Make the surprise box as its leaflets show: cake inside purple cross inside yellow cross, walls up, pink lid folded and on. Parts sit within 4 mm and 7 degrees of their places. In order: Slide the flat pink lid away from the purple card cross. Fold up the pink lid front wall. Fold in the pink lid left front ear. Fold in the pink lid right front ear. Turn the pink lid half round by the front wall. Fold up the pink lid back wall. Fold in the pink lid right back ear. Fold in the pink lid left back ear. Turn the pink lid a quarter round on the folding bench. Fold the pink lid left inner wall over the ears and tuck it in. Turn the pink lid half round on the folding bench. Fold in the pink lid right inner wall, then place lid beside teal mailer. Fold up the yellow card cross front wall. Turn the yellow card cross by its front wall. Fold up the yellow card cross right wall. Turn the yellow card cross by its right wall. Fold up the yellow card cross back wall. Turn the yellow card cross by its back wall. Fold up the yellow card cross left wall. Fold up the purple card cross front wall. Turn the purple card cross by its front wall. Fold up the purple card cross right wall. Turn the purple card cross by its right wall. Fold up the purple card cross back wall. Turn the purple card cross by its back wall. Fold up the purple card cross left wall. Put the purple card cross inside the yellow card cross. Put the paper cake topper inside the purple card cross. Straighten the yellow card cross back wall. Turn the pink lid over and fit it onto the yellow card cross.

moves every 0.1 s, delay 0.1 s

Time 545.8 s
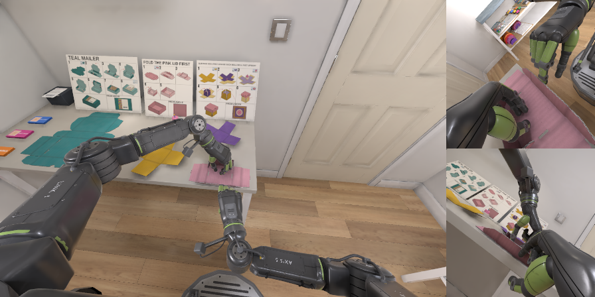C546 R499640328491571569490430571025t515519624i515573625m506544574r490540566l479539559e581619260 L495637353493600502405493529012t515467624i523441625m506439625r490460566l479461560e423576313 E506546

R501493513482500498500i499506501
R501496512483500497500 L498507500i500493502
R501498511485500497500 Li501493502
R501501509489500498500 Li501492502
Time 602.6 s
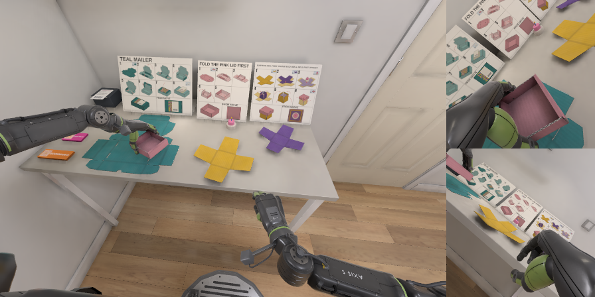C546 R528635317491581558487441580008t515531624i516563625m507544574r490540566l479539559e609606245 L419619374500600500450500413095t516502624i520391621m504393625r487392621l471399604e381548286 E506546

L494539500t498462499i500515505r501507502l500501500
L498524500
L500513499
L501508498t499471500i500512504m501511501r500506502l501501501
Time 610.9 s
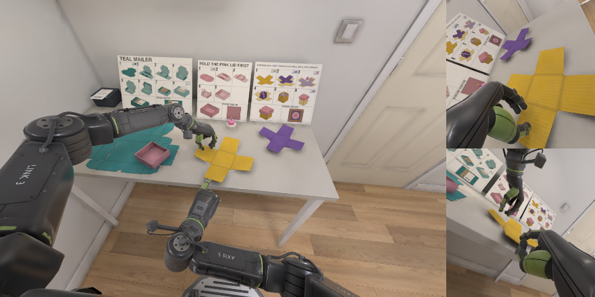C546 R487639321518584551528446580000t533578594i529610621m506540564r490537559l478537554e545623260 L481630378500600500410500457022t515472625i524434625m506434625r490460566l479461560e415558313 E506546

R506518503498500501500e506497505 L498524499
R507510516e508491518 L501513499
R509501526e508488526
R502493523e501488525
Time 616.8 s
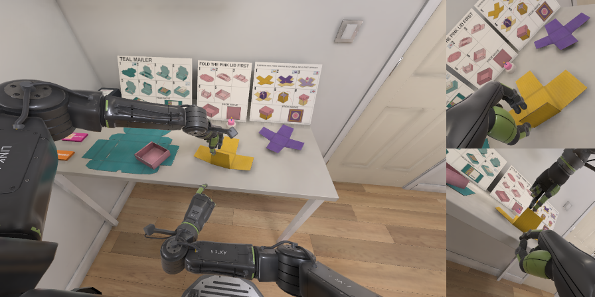C546 R482646322518584551528446579000t533578594i529609622m506540564r490537559l478537554e542620266 L492615362499600497467497406024t515472624i524434626m506434626r490460566l479461559e417540313 E506546

Re501500500 L501498499e492534498
Le494534497
Le498534497
Le499533496
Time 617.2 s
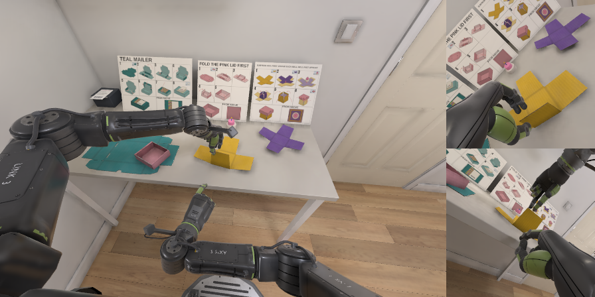C546 R481645322518584551528446579000t533578594i529609622m506540564r490537559l478537554e542620266 L492615362499600497467497406024t515472624i524434626m506434626r490460566l479461559e413555312 E506546

Le501534495
Le503534494
L501499499e506533494
Le508533493
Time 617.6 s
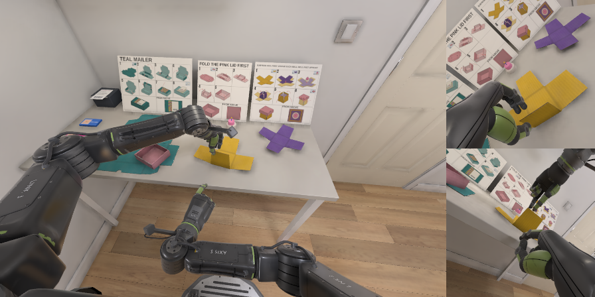C546 R481646322518584551528446579000t533578594i529609622m506540564r490537559l478537554e542620266 L492615362499600497467497406024t515472624i524434626m506434626r490460566l479461559e413570310 E506546

Le511533492
Le513532491
L501499499e515531491
Le517530491
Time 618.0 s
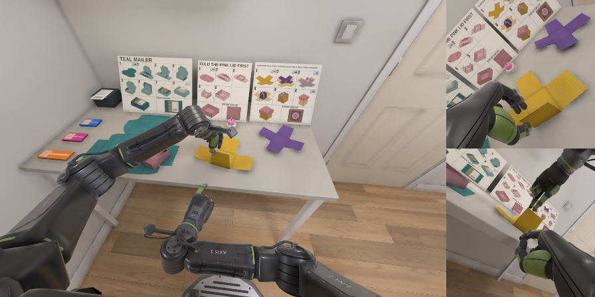C546 R481646322518584551528446579000t533578594i529609622m506540564r490537559l478537554e542620266 L492615362499600496467496406024t515472624i524434626m506434626r490460566l479461559e418584307 E506546

Le513521493
L501499499
hold
hold
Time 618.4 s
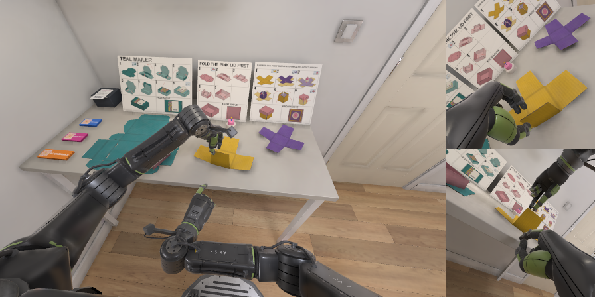C546 R481645322518584551528446579000t533578594i529609622m506540564r490537559l478537554e542620267 L492615362499600497466496406024t515472624i524434626m506434626r490460566l479461559e422592304 E506546

L501501501
L502505502
L502512501
L501517499t500496500i500506500m500506500
L501512498
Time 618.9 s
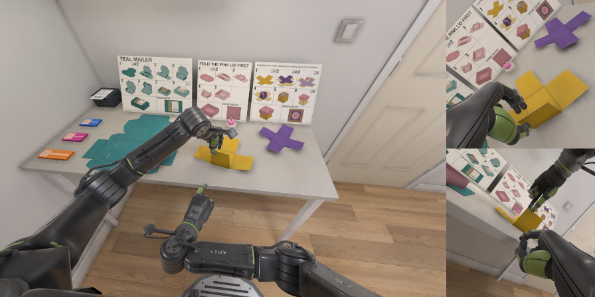C546 R481645322518584551528446579000t533578594i529609622m506540564r490537559l478537554e542620267 L492618363499600497467496406024t515472624i524434626m506434626r490460566l479461559e423593303 E506546

Lt500496500i500506499m500506499
Lt500496500i500507499m500506499
Lt500496500m500506500
Lt500496500i500504500
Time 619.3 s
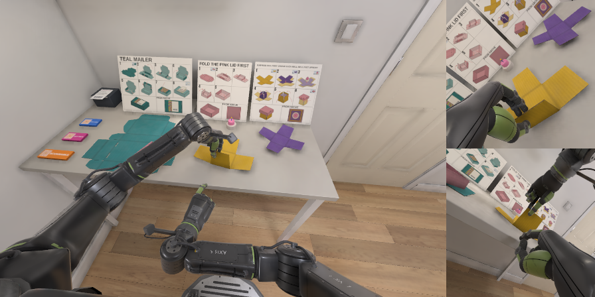C546 R481645322518584551528446579000t533578594i529609622m506540564r490537559l478537554e542620267 L492621363499600497467496406012t515468624i524441625m506441625r490460566l479461559e423595302 E506546

Lt500496500i500504500m500505500
Lt500496500i500504500m500505500
Lt500496500i500504500
Lt500495500i500503500
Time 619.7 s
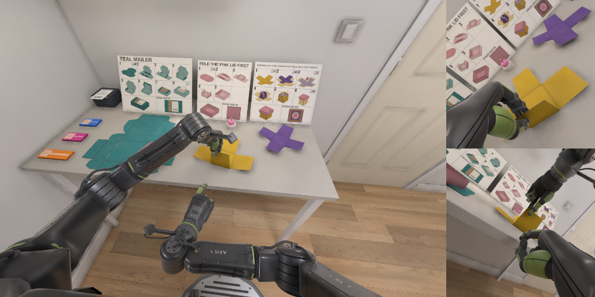C546 R481645322518584551528446579000t533578594i529609622m506540564r490537559l478537554e542620267 L492621363499600497467497406001t515463624i524447625m507448626r490460566l479461559e423595302 E506546

Lt501488496i499505498m499506497r500500499l500500499
Lt503475489i497510495m498512493r500500497l500500497
Lt504466481i495516492m498517489l501500497
Lr500500497
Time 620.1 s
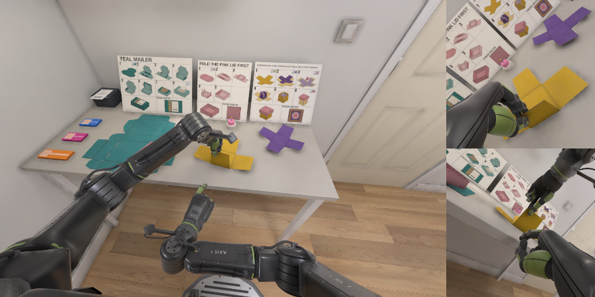C546 R481645322518584551528446579000t533578594i529609622m506540564r490537559l478537554e542620267 L492621363499600497467497406000t515460624i524449625m505449626r490460565l479461558e423595302 E506546

R502499499500499500500 Li495517491m501517489r500500497l501499498
R509499497500493500500e519504496 Li493515492l501500498
R517499496501487500500e537507492 Lr500500497l500500498
R522499495501484500500e546505495 Lt504468483i496517491m498517490r500500497l500500498
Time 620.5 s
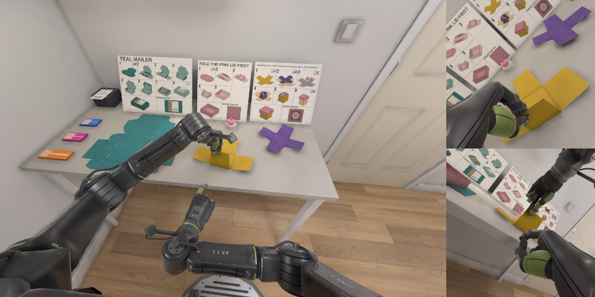C546 R483645322516584552525446580000t533578594i529609622m506540564r490537559l478537554e546620266 L492621363499600497467497406000t516459623i523449625m506450625r490460561l479460555e423595302 E506546

R522499495500483500500 L501499497503499500500
R520499496500482500500 L496498488515499496500t503469483i496518491m498516490r500499497l500499498
R520499497500482500500 L489497479525502491500
R519499497500483500500 L478497486518516492500
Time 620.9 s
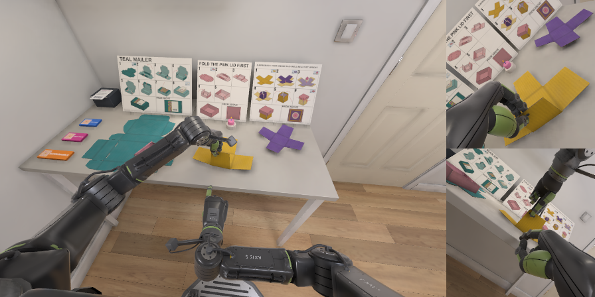C546 R491645320502584554503446584000t533578594i529609622m506540564r490537559l478537554e565620265 L491621362501600506468506406000t516459623i525449625m506450625r490460558l479460553e418597299 E506546

R518499497500485500500 L468498501507529497500r499499499l500499499
R512500499500490500500e526487503 L466499512501532499500
Re510494503 L469499515499530499500
R500499500500500501500 L476498516500528499500r500498499
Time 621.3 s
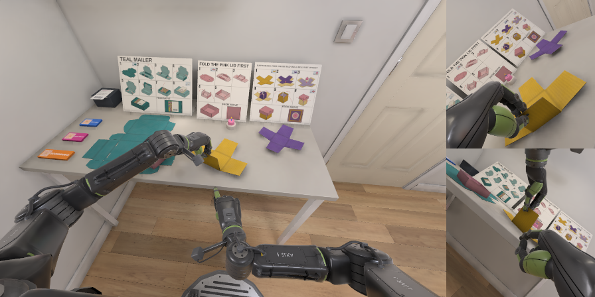C546 R498645320491584554485446583000t533578594i529609622m506540564r490537559l478537554e583615266 L480621361514597519439523424000t516459623i524449625m506450625r490459557l478459551e398592290 E506546

L485497517500529499500
L493497517500531500500
L498497519500532500500
L501498518499530499500
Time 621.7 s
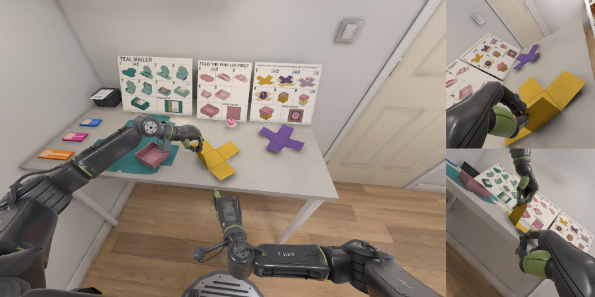C546 R498645320490584554486446583000t533578594i529609622m506540564r490537559l478537554e583615266 L473621369520597510413523457000t516459623i524449625m506450625r490457556l478459551e398585294 E506546

L501498513496519498500
L500499509493507498500
L498500507491501498500
L499500506491499499500t502469483
